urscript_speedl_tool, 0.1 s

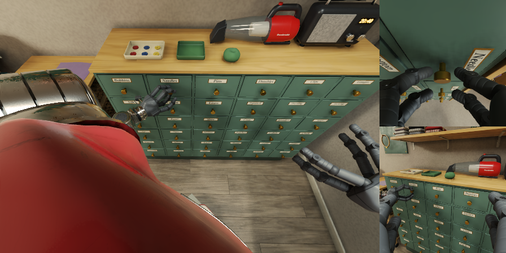R 318 331 175, -40 7 92, 92 -2 40, 126, tips 18 -74 147, 18 74 147, -18 74 147, -18 -74 147. L -81 508 525, 73 0 69, 0 -100 0, 29, tips 18 23 146, 18 -22 145, -18 -22 145, -18 22 145. Camera 552, 0 82 57, 100 0 0

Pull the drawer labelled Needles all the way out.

speedl(in_tool([0.000, 0.000, 0.000, 0.00, 0.00, 0.00]), a=5) # right
rq_move(0) # right
set_thumb([0.000, 0.000, 0.000]) # right
set_index([0.000, 0.000, 0.000]) # right
set_middle([0.000, 0.000, 0.000]) # right
set_ring([0.000, 0.000, 0.000]) # right
speedl(in_tool([0.000, 0.000, 0.000, 0.00, 0.00, 0.00]), a=5) # left
rq_move(211) # left
set_thumb([0.000, -0.040, -0.012]) # left
set_index([0.000, 0.075, -0.022]) # left
set_middle([0.000, 0.075, -0.022]) # left
set_ring([0.000, -0.075, -0.022]) # left
